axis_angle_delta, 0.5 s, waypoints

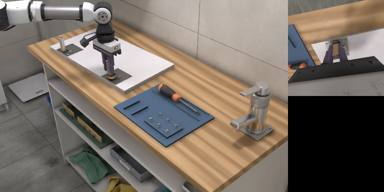R 754 249 70, 0 0 -100, -39 92 0, 18. Camera 481 -944 778, 27 78 -57, 94 -35 -4

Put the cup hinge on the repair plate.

position: -0.1 0.0 -0.6; rotation: 0.10 -0.86 -0.50 0.1; gripper: 0.0
